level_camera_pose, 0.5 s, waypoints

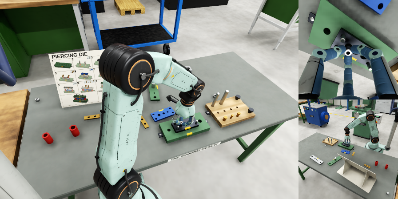R 185 687 499, 0 100 0, 92 -1 38, 12, tips 0 -15 146, 12 7 146, -12 7 146. Base. Camera 759, 2 73 69, 100 -3 0
R546672375500600500592499538012t500500500i500500500m500500500 B500500500

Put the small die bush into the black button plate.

R546674375499600501592501538001t500510495i488491493m513493493
